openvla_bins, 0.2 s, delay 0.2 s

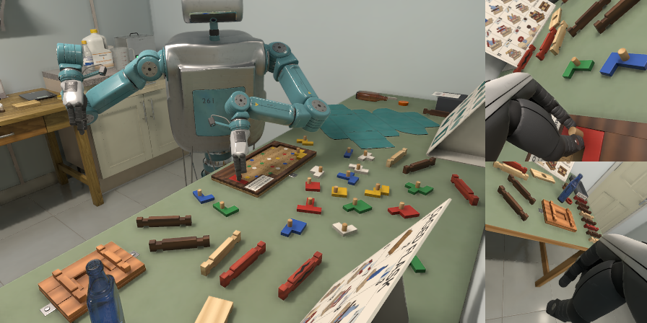R -476 -100 1009, 3 90 43, 20 42 -89, 12, tips 15 28 125, 15 65 126, 7 43 74. L -12 42 1051, 3 91 41, -14 -40 91, 4, tips 15 -32 124, 16 -57 126, 7 -44 69. Base. Camera 1310, -3 -90 -43

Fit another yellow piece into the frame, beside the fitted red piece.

128 128 128 128 128 128 32 128 128 128 128 128 128 128 128 128 128 128 128 128 128 128 36 128 130 128 128 123 128 128 128 129 128 128 128
